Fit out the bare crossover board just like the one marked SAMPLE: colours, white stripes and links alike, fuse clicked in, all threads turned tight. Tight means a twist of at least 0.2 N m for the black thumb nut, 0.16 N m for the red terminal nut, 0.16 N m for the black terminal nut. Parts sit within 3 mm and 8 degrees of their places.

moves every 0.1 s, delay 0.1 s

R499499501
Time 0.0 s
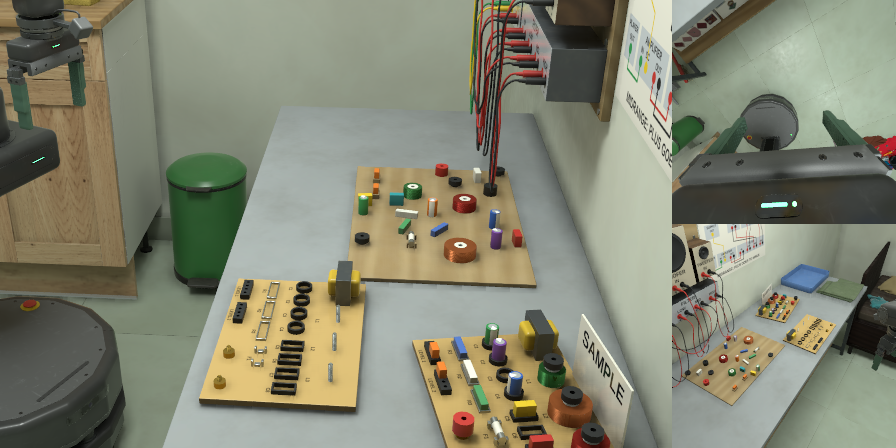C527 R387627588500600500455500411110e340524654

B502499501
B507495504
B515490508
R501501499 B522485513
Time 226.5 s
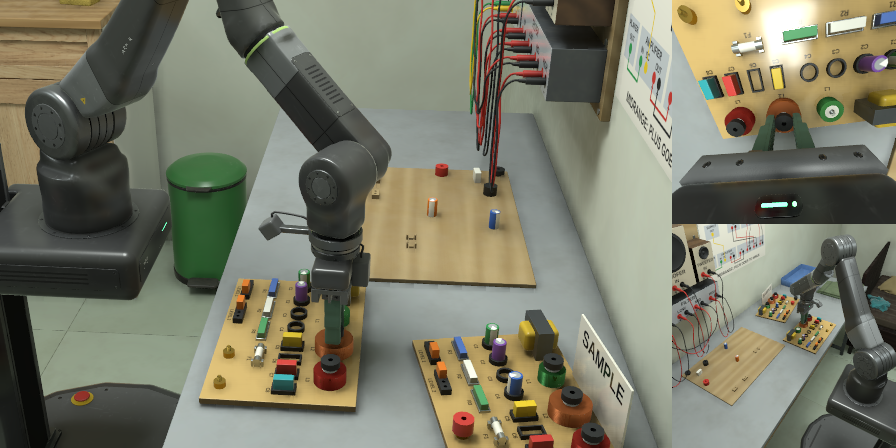C527 R500674505500600500527500596025e457547552

R499500501500507500500
hold
hold
hold
hold
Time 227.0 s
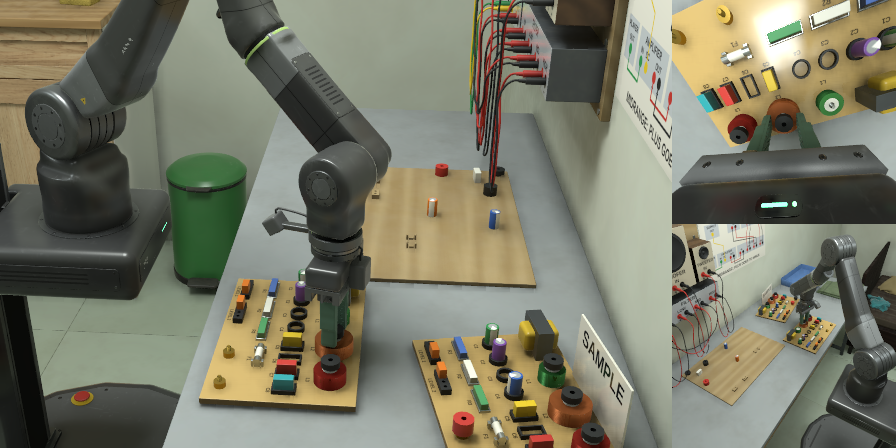C527 R500675506500600500530500595035e457547551

hold
hold
hold
R500499500500487500500
R500499500500473500500
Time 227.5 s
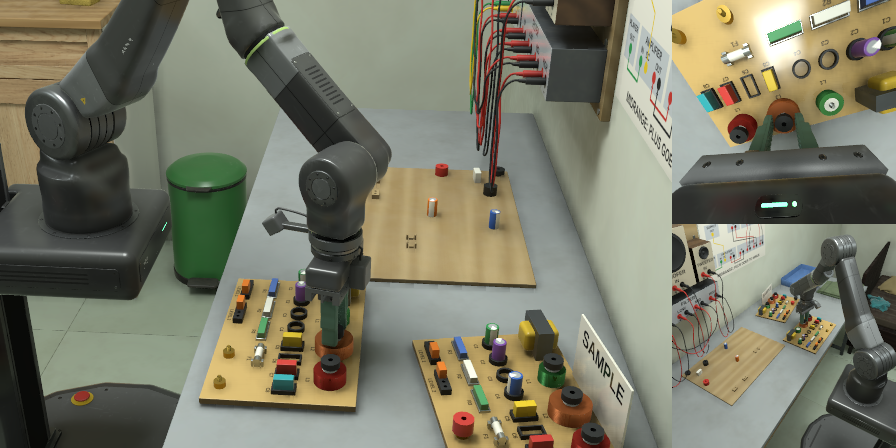C527 R500675505500600500528500596031e457548551

R499499501500458500500
R499499501500447500500
R499499501500442500500
R499499501500440500500
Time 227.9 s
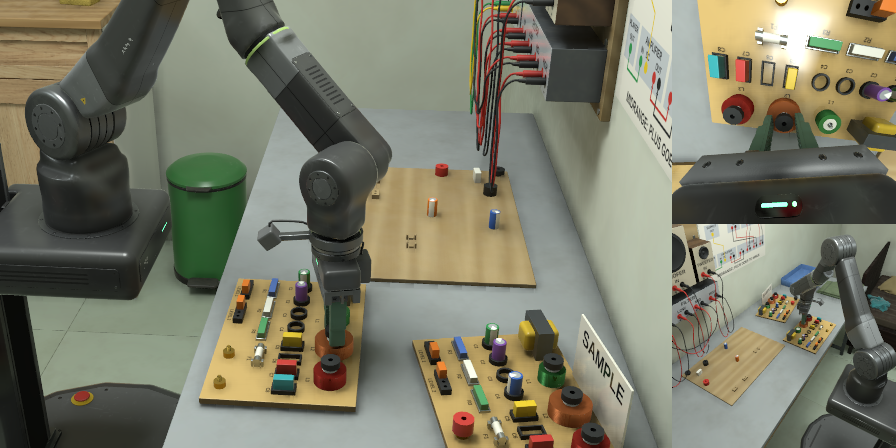C527 R500675505500600500463500593031e457548551

R499499501500440500500
R499499501500440499500
R499499501500440500500
R499498501500440500500
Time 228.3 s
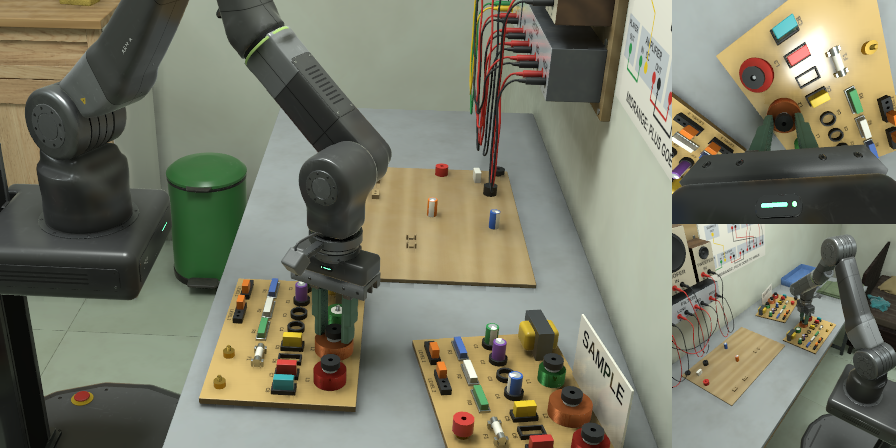C527 R500675505500600500404500529031e457547552

R500499501500440500500
R500499500500441500500
R500499501500441500500
R499499501500440500500
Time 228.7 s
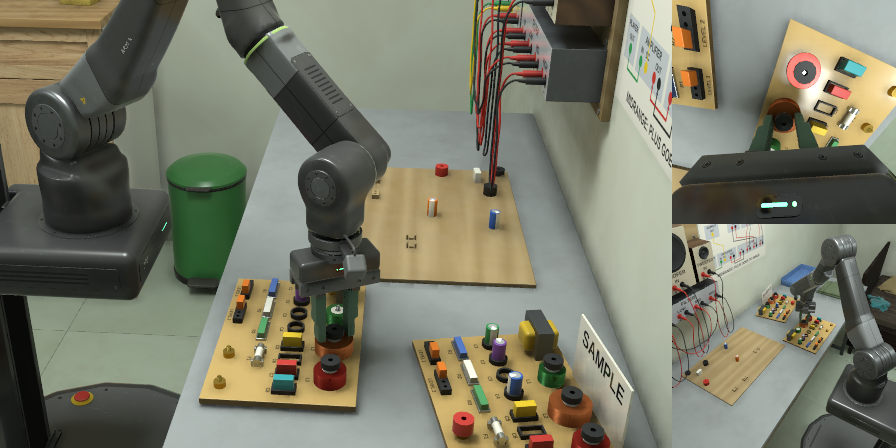C527 R500675505500600500417500445031e457547551

R499499501500440500500
R499499501500440500500
R499499501500440500500
R499499501500440500500
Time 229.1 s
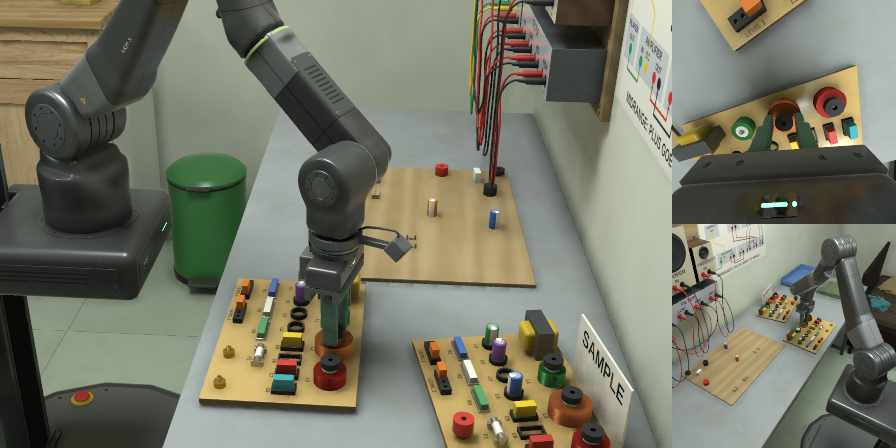C527 R500674505500600500491500400031e457547551

R499499501500441500500
R499499501500441500500
R499499501500440500500
R499499501500440500500
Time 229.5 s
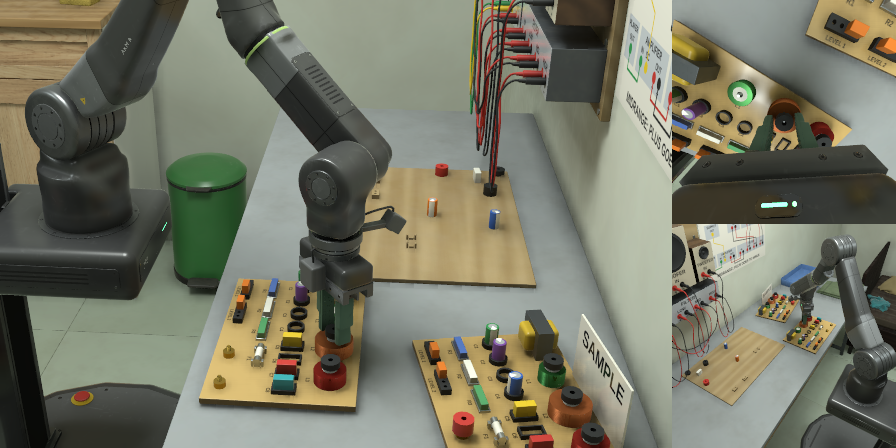C527 R500674505500600501571501429031e457547551

R499499501500440499500
R499499500500440499500
R499499500500440500500
R500499501500442500500
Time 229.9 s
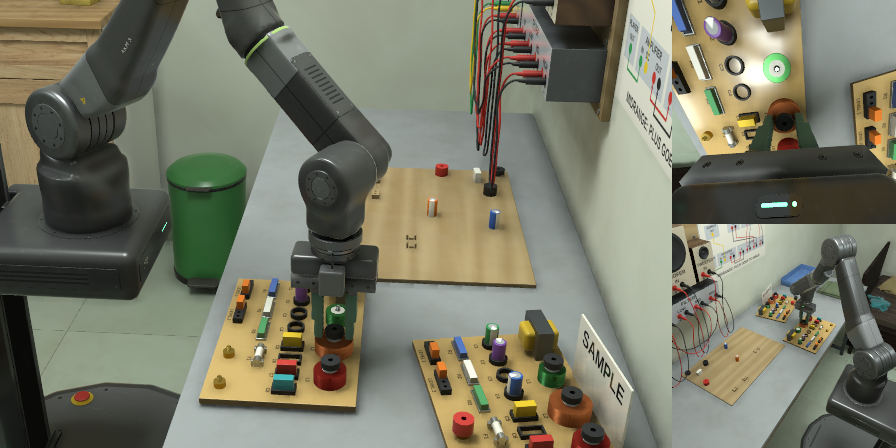C527 R499674505500600501599500511031e457547551

R500499501500453500500
R499499501500466499490
R499499501500482499500
R499499501500494500500
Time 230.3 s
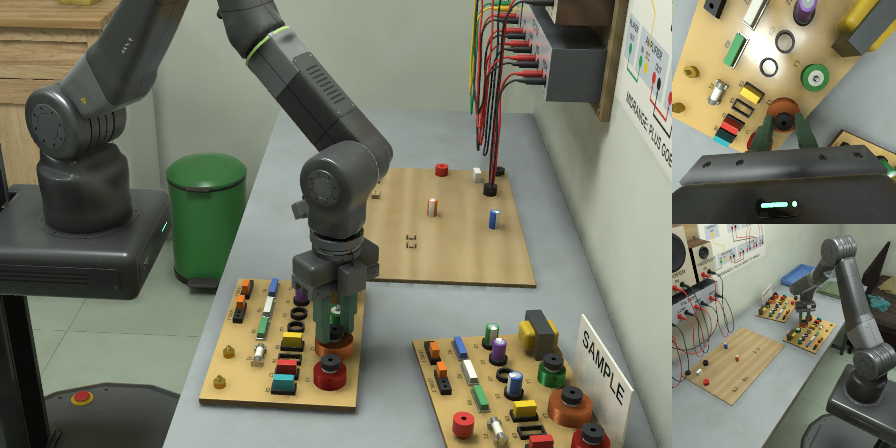C527 R500674505500600500574500568031e457547551

hold
hold
hold
R499499501499502500500
R499499501499512500500
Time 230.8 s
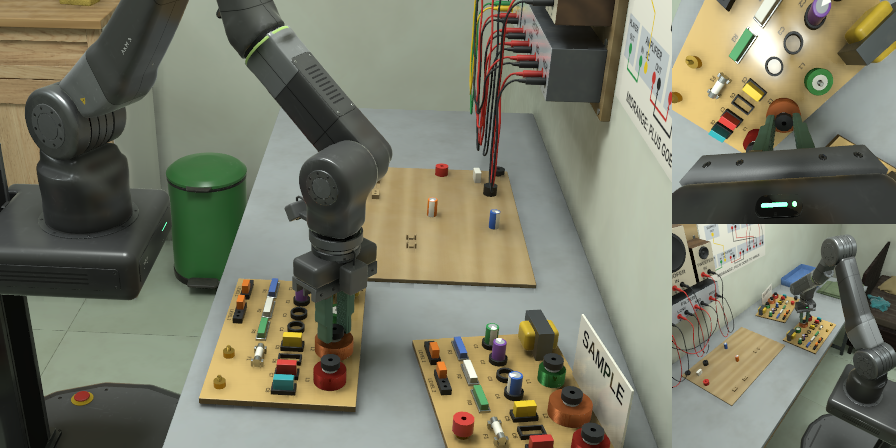C527 R500674505500600500574500568025e457547551

R499499501500525500500
R499499501500541500500
R499499501500554500500
R499499501500559500500
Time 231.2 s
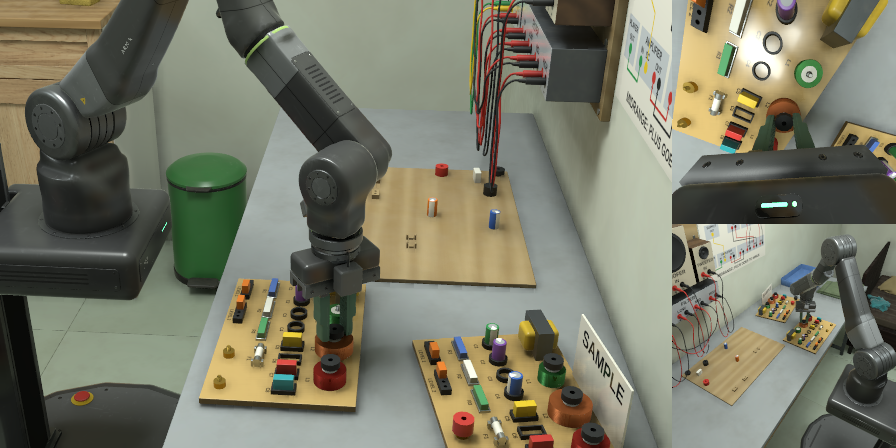C527 R500674505500600500596500529025e457547551

R499499501500560500500
R499499501500560500500
R499499501500560500500
R499499501500559500500
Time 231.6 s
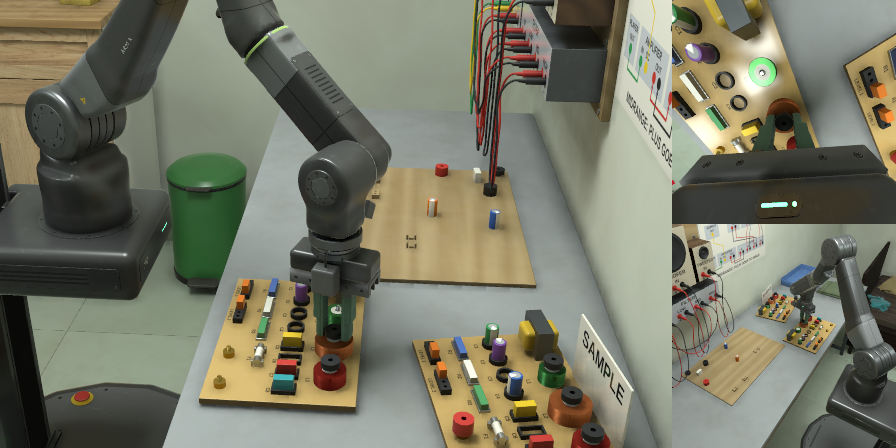C527 R500674505500600500583500444025e457547551

R499499501500559500500
R499499501500560500500
R499499501500560500500
R499499501500560500500
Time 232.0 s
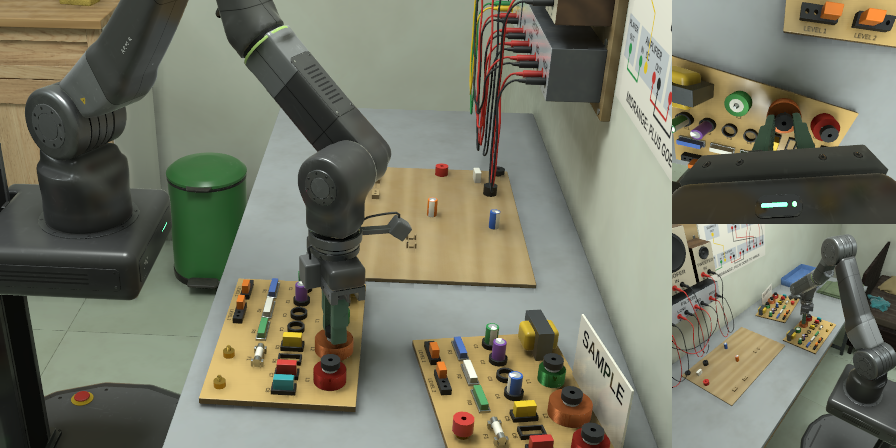C527 R500674505500600500498500400025e457547552

R499499501500560500500
R499499501500560500500
R499499501500560500500
R499499501500560500500
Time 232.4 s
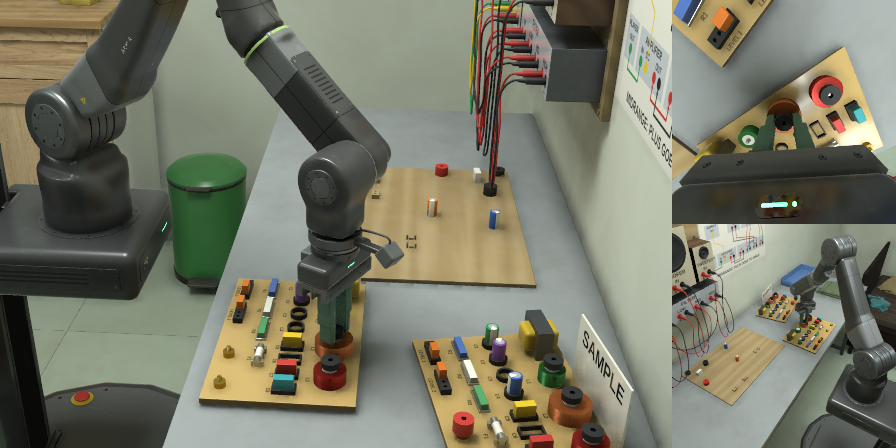C527 R500674505500600500421500439025e457547552

R499499501500560500500
R499499501500560500500
R499500501500560500500
R499500501500560500500
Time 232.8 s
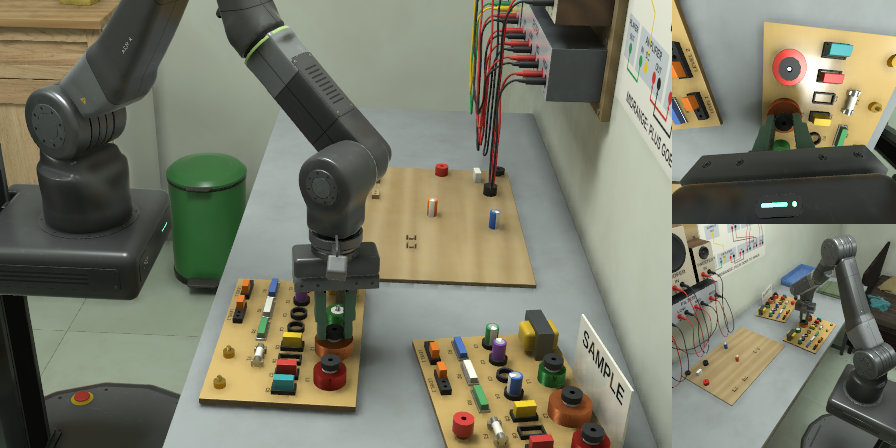C527 R500674505500600500401500512025e457547552

R499500501500559499500
R499500501500559500500
R499500501500560500500
R499500501500560500500
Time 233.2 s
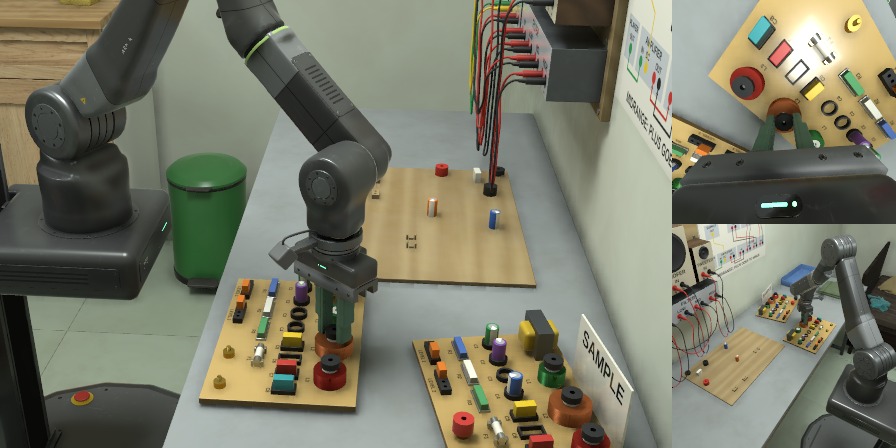C527 R500675505500600500456500590025e457547551

R499500501500558500500
R499500501500548500500
R499500501500535500510
R499500501500519500506
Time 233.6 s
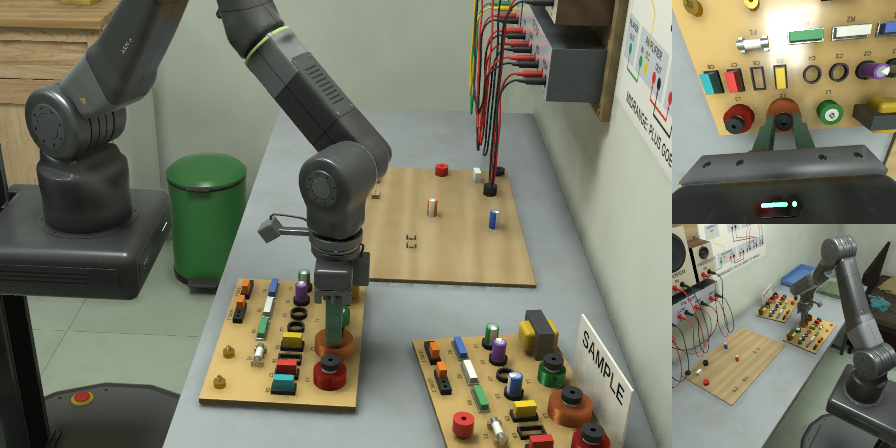C527 R500675505500600500519500598025e457547551

hold
hold
hold
hold
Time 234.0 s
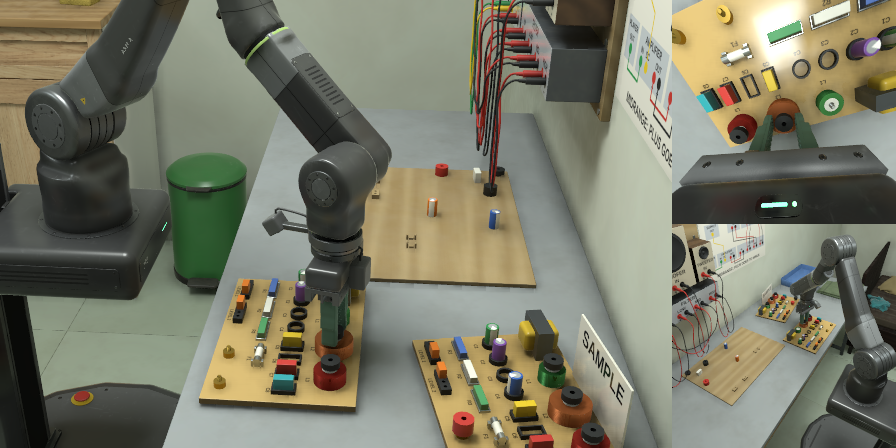C527 R500675505500600500530500595031e457548551

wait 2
R500499501499488500500
R500499501499474500500
R499499501500459500500
R499498500500449500500
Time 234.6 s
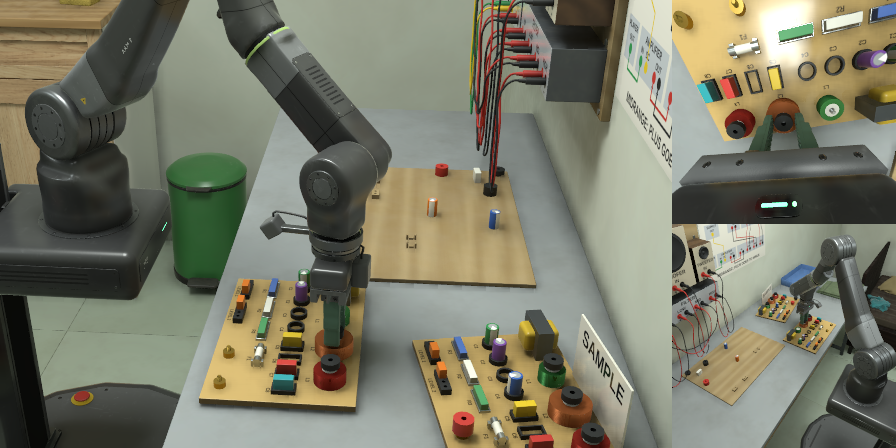C527 R500675506500600499504501600031e457547552

R499498500500444500500
R499499501500442500500
R499499501500442500500
R500499501500442500500
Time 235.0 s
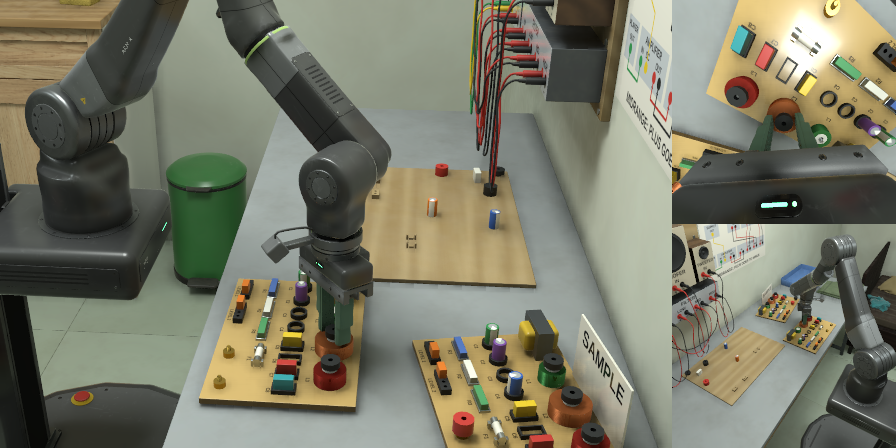C527 R500675505500600499429500570031e457547552

R500499501500442500500
R499499501500442500500
R499499501500442500500
R499499500500443500500
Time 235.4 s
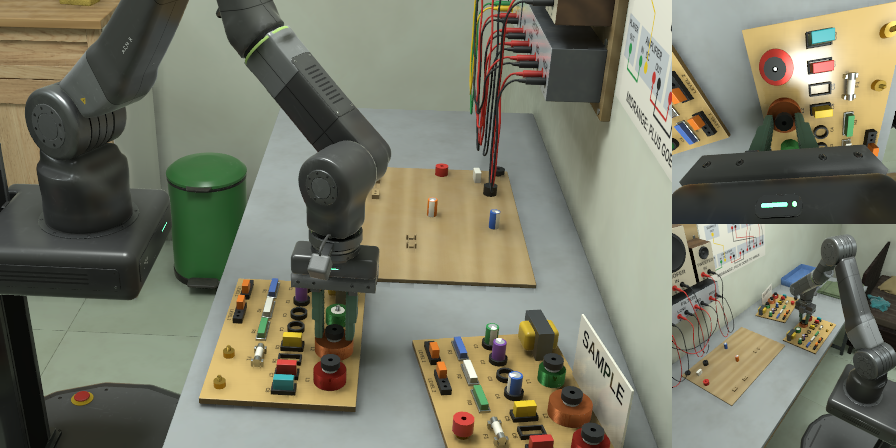C527 R500675505500600500400500492031e457547552

R499499500500443500500
R499499501500442500500
R500499501500442500500
R500499501500442500500
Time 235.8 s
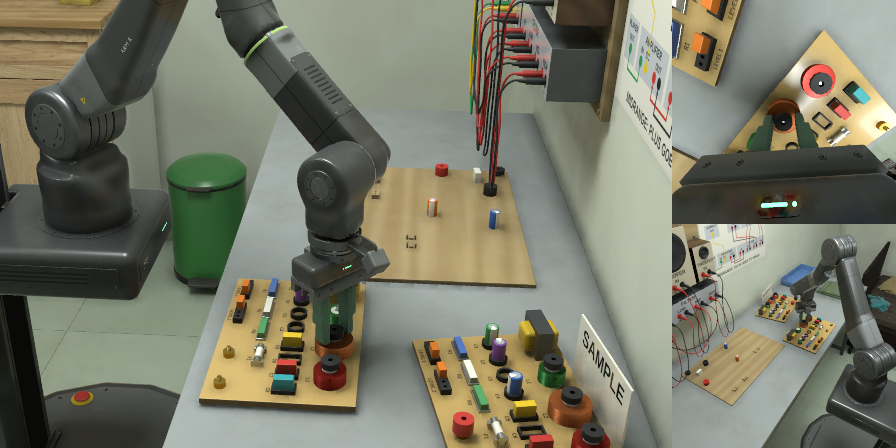C527 R500674505500600500450500414031e457547551

R499499501500442500500
R499499501500442500500
R499499501500442500500
R499499501500442500500
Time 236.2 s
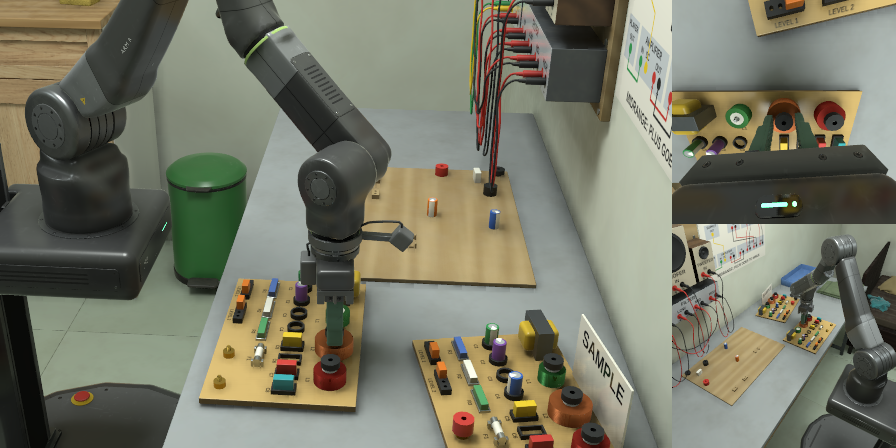C527 R500674505500600501533501405031e457547551

R499499501500442500500
R499499501499445500500
R499499501499455500500
R499499501500467500487
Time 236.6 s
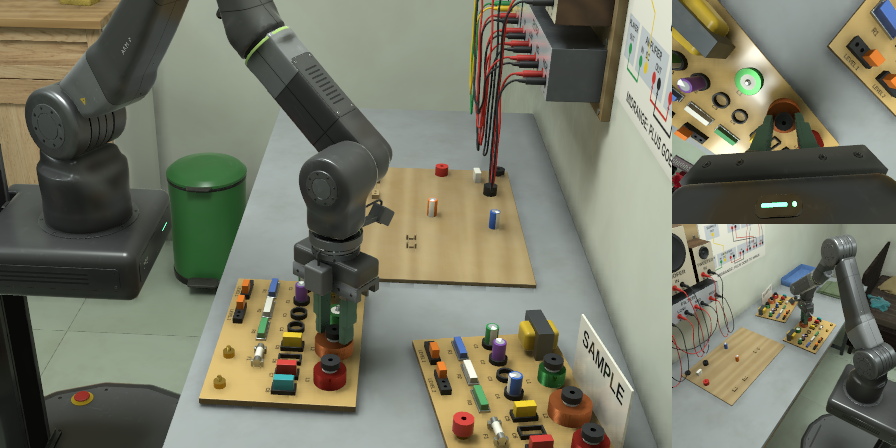C527 R500674505500600500587500450031e457547552

R499499501500482500500
R499499501500494500500
hold
R499499501500502500500
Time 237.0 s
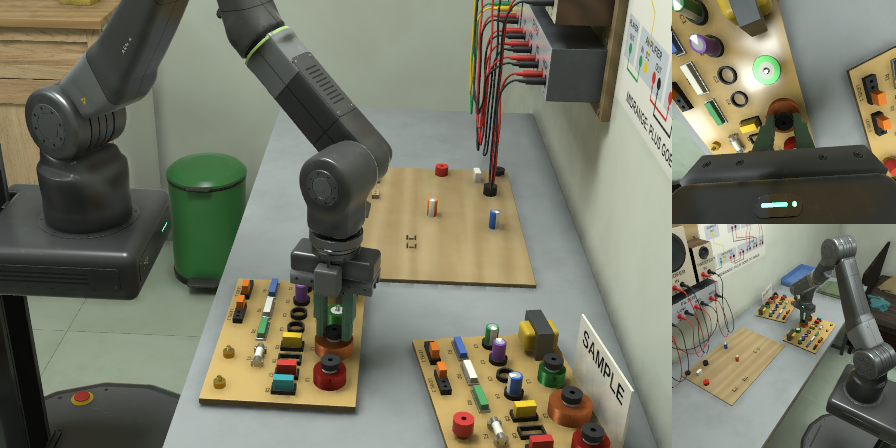C527 R500674505499600500596501471024e457547552

R499499501500513499500
R499499501500527499500
R499499501500542500500
R499499501500554500500
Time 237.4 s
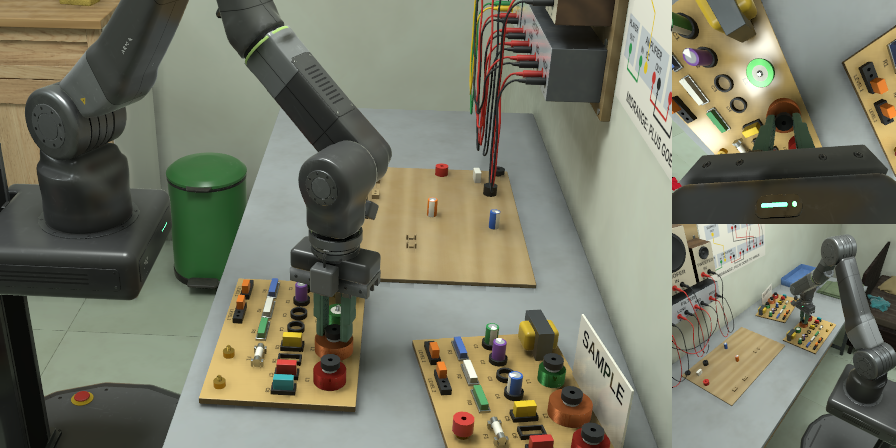C527 R500674505500600500584500446024e457547551

R499499501500559500500
R499499501500560500500
R499499501500560500500
R499499501500561500500
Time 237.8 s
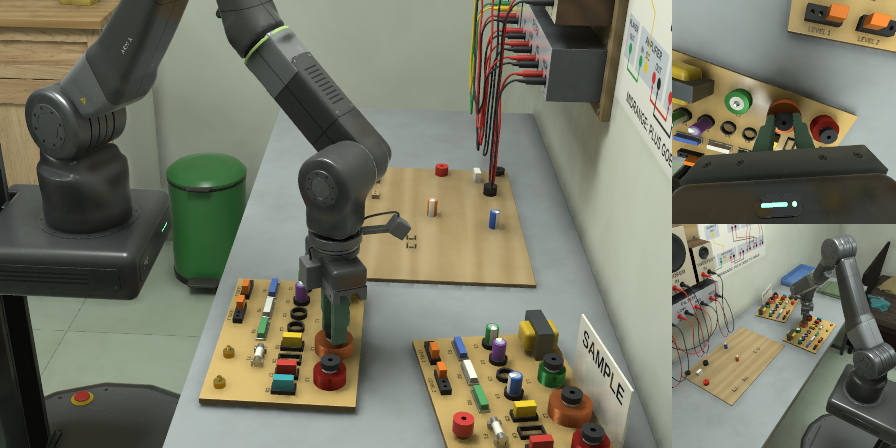C527 R500674505500600500513500401024e457547551

R499499501500561500500
R499499501500560500500
R499499501500560500500
R499499501500560500500
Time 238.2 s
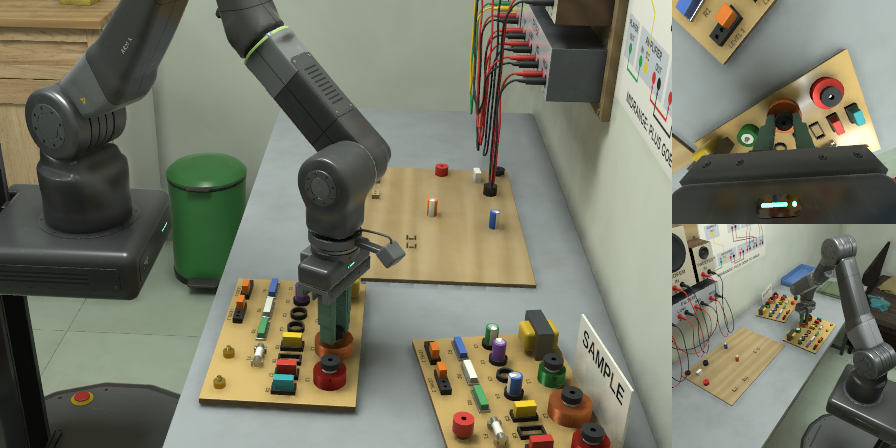C527 R500675505500600500424500436024e457547552

R499499501500561500500
R499499501500561500500
R499499500500561500504
R499499500500560500500
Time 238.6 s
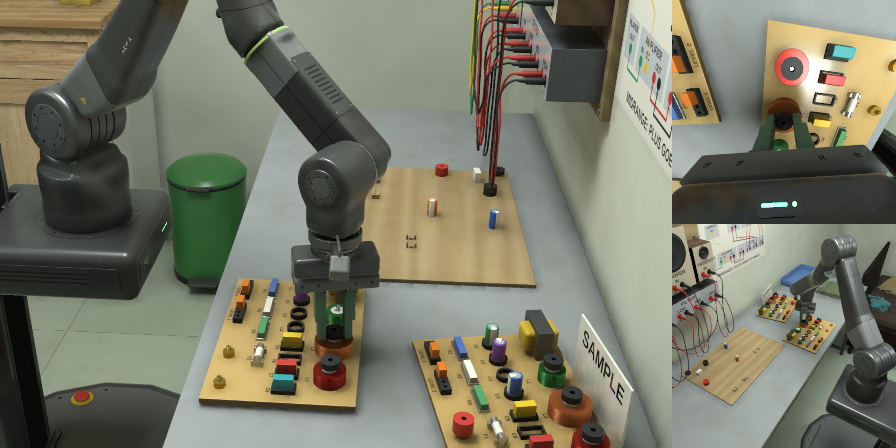C527 R500675505500600500402500518026e457547552

R499500501500550500500
R500500501500536500510
R499500501500521500508
hold
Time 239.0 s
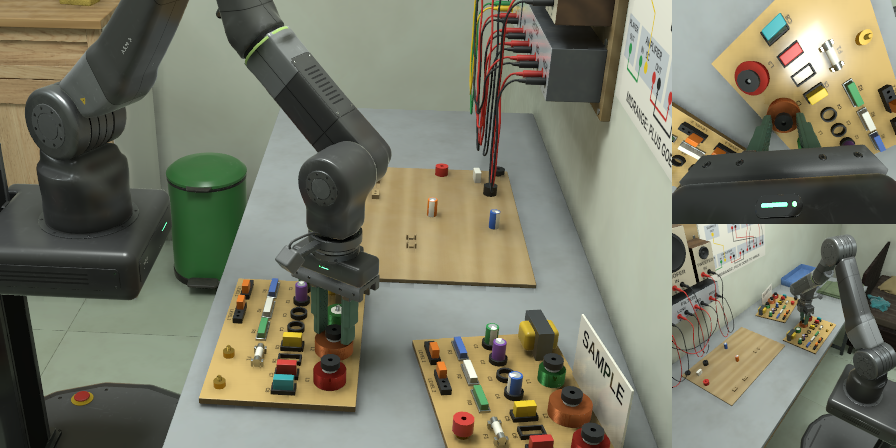C527 R500675505500600500425500566035e457548551

hold
hold
hold
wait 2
R500491501
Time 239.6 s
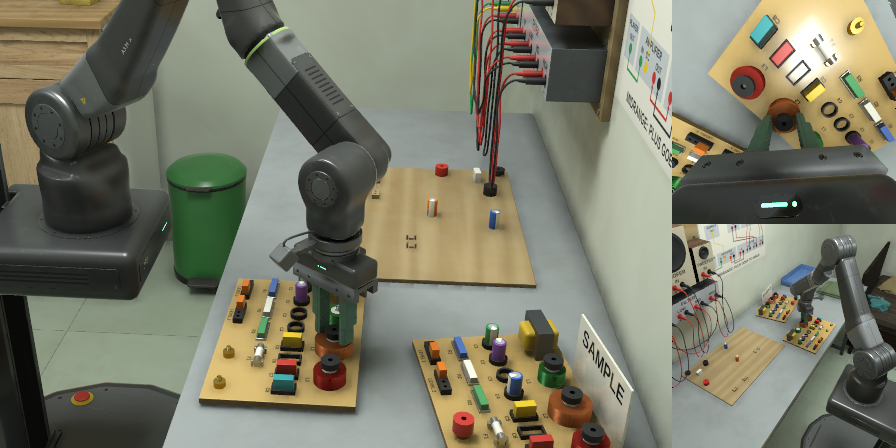C527 R500675505500600500427500568034e457548551

R500484502499500500506
R501479508
R504479518500497500500
R509483535500487500500
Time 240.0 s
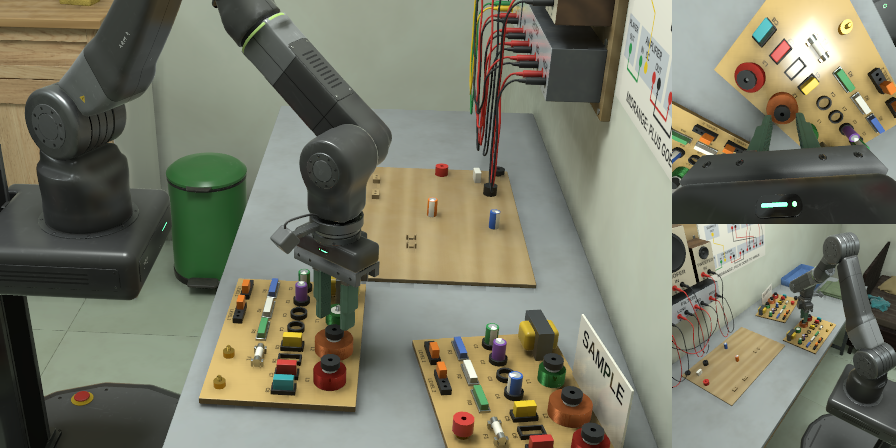C527 R501667509500600499426500567034e454543556

R513489550500476500500
R516495559500469500500
R517498561501467500500
R517499563501466500500
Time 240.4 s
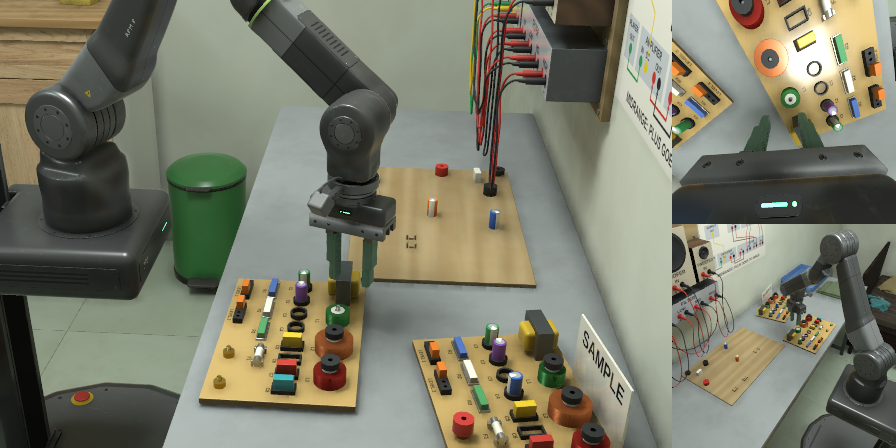C527 R508664532500600499405500531040e454539569

R516499563500466500500
R517499563500466500500
R517499563501467500500
R517500562501467500500
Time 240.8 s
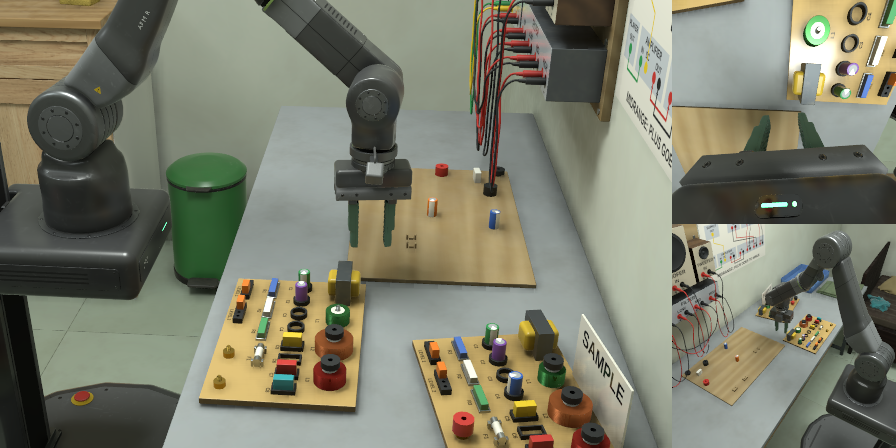C527 R515664559500600499402500481040e456538583

R517500562501466499500
R517499563501466500500
R517499563501467500500
R517500562501467500500
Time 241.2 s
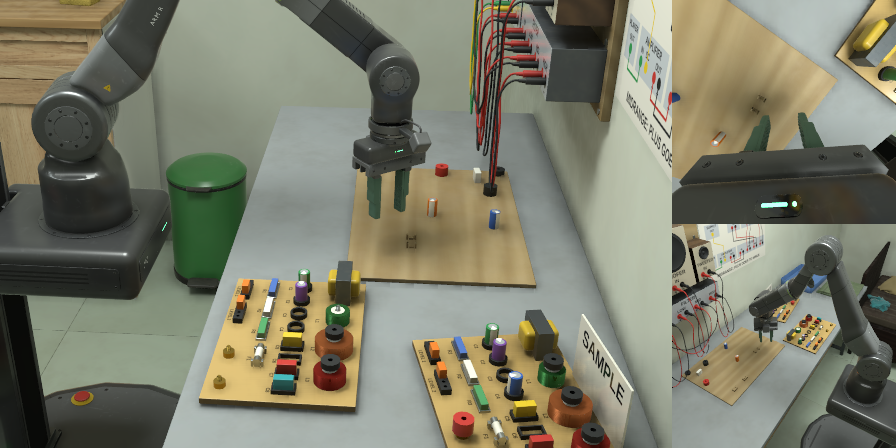C527 R523664586500600500423500436040e459540596

R516500562501467500500
R517499562501467499500
R517499562501466499500
R517499561500466500500
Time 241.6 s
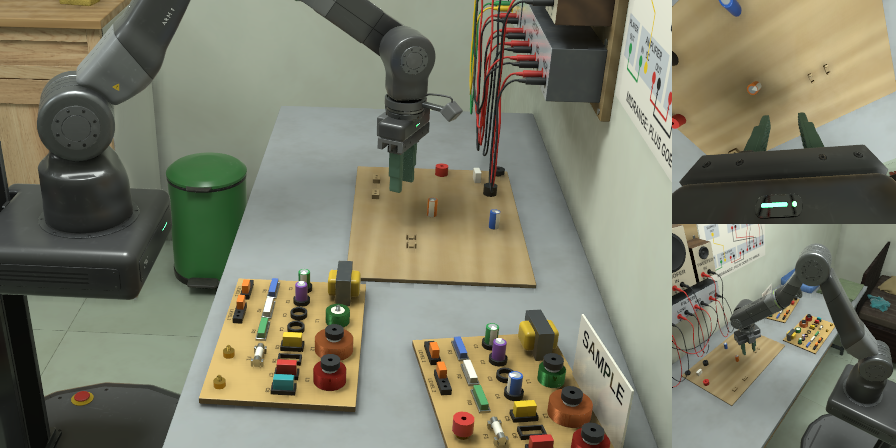C527 R531664613500600500464500407040e461544609

R517500562500467500500
R517500562501467500500
R517500561501467500500
R518501558501468500500
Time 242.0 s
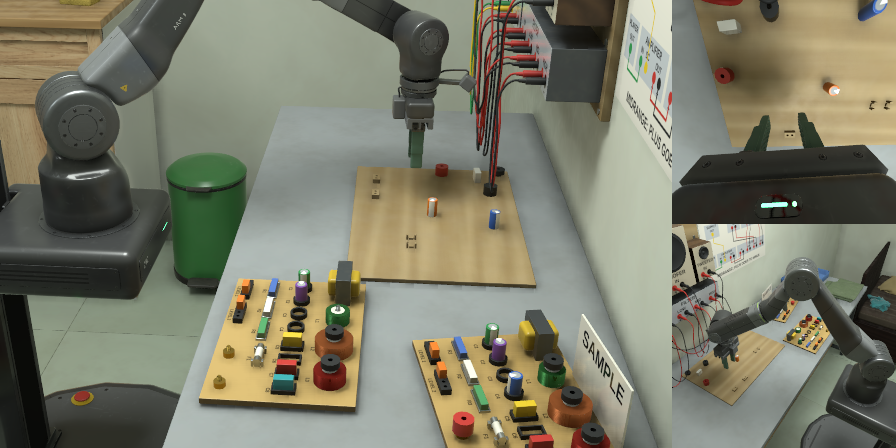C527 R539665639500600500513500401040e465551623

R519505553501471500500
R523513539501481499500
R525519523500492499500
R521519509
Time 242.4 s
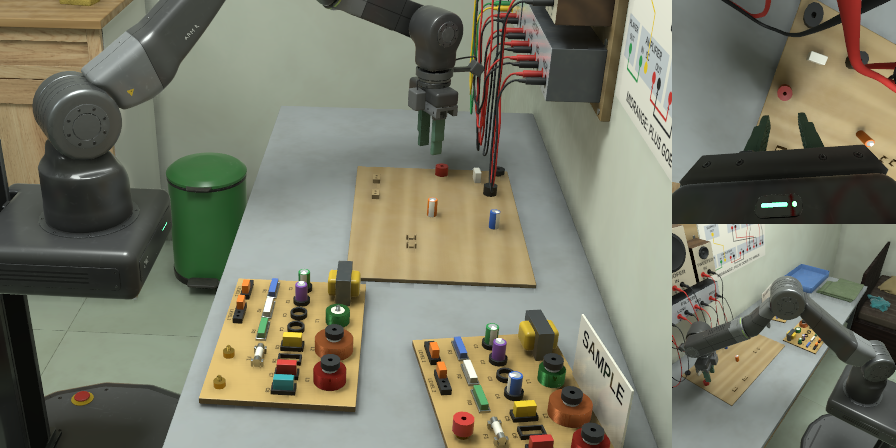C527 R548670657500600500541500409040e472564633

R514514501
R507507498
hold
hold
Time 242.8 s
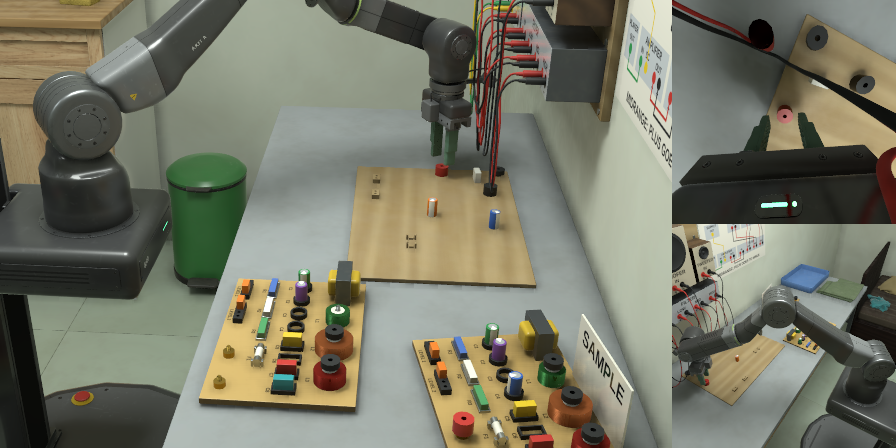C527 R553674657500600500541500409040e476569634

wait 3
R499499498
hold
R499499498
hold
